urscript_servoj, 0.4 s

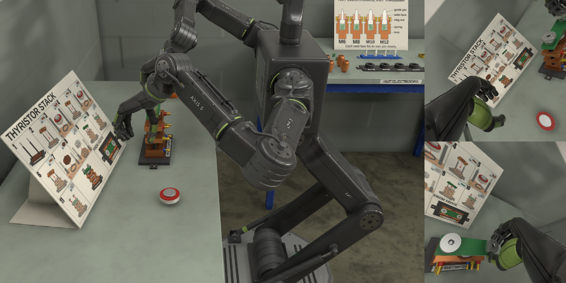R joints 118 16 -101 111 -97 97 -65, 430 -36 194, -2 -4 -100, 91 -42 0, 26, tips 14 27 124, 21 68 125, 4 66 125, -12 62 122, -28 65 109. L joints 81 73 -54 118 85 -82 18, 437 296 222, 2 7 -100, -91 42 1, 44, tips 15 -18 124, 21 -76 125, 4 -76 125, -12 -77 122, -28 -79 109. Torso joints 358. Base. Camera 290 1220 755, -3 -86 -51, -100 3 2
servoj([2.0667, 0.2803, -1.7600, 1.9430, -1.6958, 1.6901, -1.1270]) # right
rq_move(187) # right
set_thumb([0.014, 0.027, 0.124]) # right
set_index([0.021, 0.068, 0.125]) # right
set_middle([0.004, 0.066, 0.125]) # right
set_ring([-0.012, 0.062, 0.122]) # right
set_little([-0.028, 0.065, 0.109]) # right
servoj([1.4149, 1.2701, -0.9432, 2.0631, 1.4799, -1.4353, 0.3220]) # left
rq_move(139) # left
set_thumb([0.015, -0.018, 0.124]) # left
set_index([0.021, -0.076, 0.125]) # left
set_middle([0.004, -0.076, 0.125]) # left
set_ring([-0.012, -0.077, 0.122]) # left
set_little([-0.028, -0.079, 0.109]) # left
set_torso([0.358])
set_base([0.000, 0.000, 0.0000])

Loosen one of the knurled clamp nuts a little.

servoj([2.0602, 0.3317, -1.7514, 1.9881, -1.7470, 1.6212, -1.2620]) # right
rq_move(229) # right
set_thumb([0.020, 0.064, 0.108]) # right
set_index([0.020, 0.046, 0.118]) # right
set_middle([0.004, 0.055, 0.121]) # right
set_little([-0.028, 0.064, 0.109]) # right
servoj([1.4148, 1.2680, -0.9439, 2.0612, 1.4789, -1.4357, 0.3218]) # left
rq_move(140) # left
set_ring([-0.012, -0.076, 0.122]) # left
